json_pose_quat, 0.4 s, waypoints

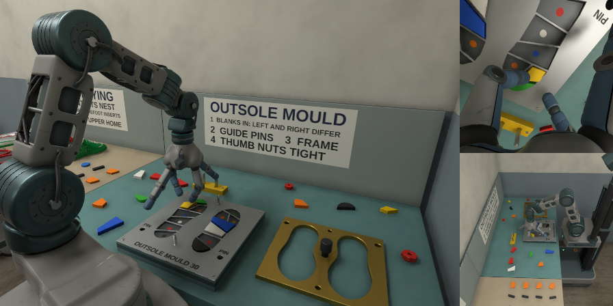R 454 116 64, -1 0 -100, 26 97 0, 36, tips 0 -27 158, 124 0 138, 0 27 158, -124 0 138. Base. Camera -133 -315 450, 84 42 -34, 44 -90 0
{"arm": {"position": [0.454, 0.116, 0.064], "rotation": [0.002, -0.132, -0.991, 0.001], "gripper": 0.036, "thumb": [0.000, -0.027, 0.158], "index": [0.124, 0.000, 0.138], "middle": [0.000, 0.027, 0.158], "ring": [-0.124, 0.000, 0.138]}, "base": [0.000, 0.000, 0.000]}

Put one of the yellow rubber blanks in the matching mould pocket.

{"arm": {"position": [0.460, 0.121, 0.058], "rotation": [0.002, -0.131, -0.991, 0.000], "thumb": [0.000, -0.027, 0.157], "index": [0.125, 0.000, 0.138], "middle": [0.000, 0.028, 0.158]}}
